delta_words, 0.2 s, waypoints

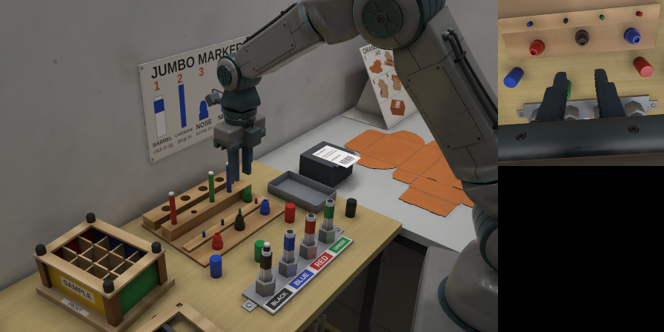R -18 495 851, 0 100 0, 67 0 75, 28. Camera 652, 0 49 87, 100 0 0

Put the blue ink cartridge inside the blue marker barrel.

R left 16 down 7 away 56 tipaway 0
